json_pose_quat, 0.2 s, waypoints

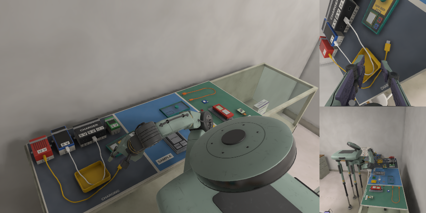R 510 152 107, 49 25 -83, -59 -60 -54, 36. Base. Camera -51 387 833, 64 -48 -61, -56 -83 7
{"arm": {"position": [0.510, 0.152, 0.107], "rotation": [0.226, -0.876, 0.385, -0.183], "gripper": 0.036}, "base": [0.000, 0.000, 0.000]}

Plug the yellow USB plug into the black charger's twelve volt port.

{"arm": {"position": [0.491, 0.128, 0.105], "rotation": [0.220, -0.862, 0.424, -0.172]}}
